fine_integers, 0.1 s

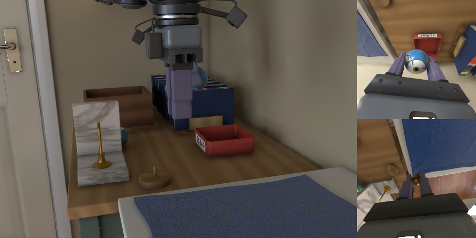R 482 -53 182, 1 0 -100, 53 -85 0, 21. L 430 222 181, 34 1 -94, -26 96 -8, 56. Base. Camera 650 -562 312, -31 91 -27, 95 31 -2
48171,-5320,18219,30199,8575,92,2078,43000,22167,18125,-3873,27712,-464,5567,0,0,0

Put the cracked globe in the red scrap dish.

48151,-5311,18246,30202,8575,79,0,46135,25641,16595,-4383,26963,-489,4585,-4,-12,1
